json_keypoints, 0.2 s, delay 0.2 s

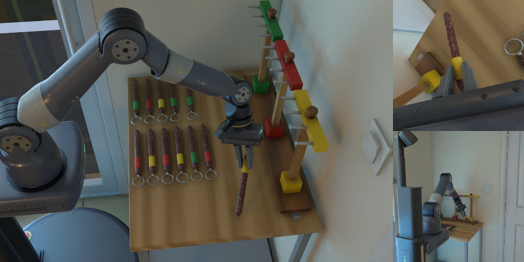R 640 -37 107, 13 -38 -91, -84 44 -31, 17. Base. Camera 412 -746 1078, 8 65 -75, 99 -11 1
{"arm": {"points": [623.8, 8.7, 216.5, 655.2, -45.4, 112.4, 623.9, -29.0, 101.1]}, "base": [0.0, 0.0, 0.000]}

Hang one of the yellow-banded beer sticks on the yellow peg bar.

{"arm": {"points": [597.5, -18.0, 252.7, 636.9, -59.5, 145.8, 612.5, -37.3, 133.9]}}
